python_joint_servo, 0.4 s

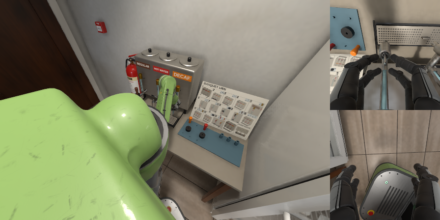R joints 0 -33 45 28 154 50 -31, 224 -234 436, -3 -15 -99, -89 -45 9, 126, tips 18 -74 147, 18 74 147, -18 74 147, -18 -74 147. L joints 48 -8 72 57 53 -128 -63, 440 553 920, 31 15 -94, -46 89 0, 25, tips 19 19 147, 18 -22 147, -18 -16 146, -18 16 146. Torso joints 651. Base. Head 58 46. Camera 74 70 1499, 37 59 -72, 85 -53 0
right.servo_j([-0.002, -0.577, 0.790, 0.496, 2.693, 0.873, -0.537])
right.gripper.move(0.126)
right.move_thumb(0.018, -0.074, 0.147)
right.move_index(0.018, 0.074, 0.147)
right.move_middle(-0.018, 0.074, 0.147)
right.move_ring(-0.018, -0.074, 0.147)
left.servo_j([0.843, -0.140, 1.265, 0.989, 0.928, -2.232, -1.094])
left.gripper.move(0.025)
left.move_thumb(0.019, 0.019, 0.147)
left.move_index(0.018, -0.022, 0.147)
left.move_middle(-0.018, -0.016, 0.146)
left.move_ring(-0.018, 0.016, 0.146)
torso.move(0.651)
base.move(0.000, 0.000, 0.000)
head.move(1.017, 0.797)

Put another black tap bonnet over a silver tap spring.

left.servo_j([0.823, -0.151, 1.343, 0.979, 0.941, -2.302, -1.023])
left.gripper.move(0.033)
left.move_thumb(0.019, 0.027, 0.147)
left.move_index(0.018, -0.026, 0.147)
left.move_middle(-0.018, -0.027, 0.147)
left.move_ring(-0.018, 0.027, 0.147)
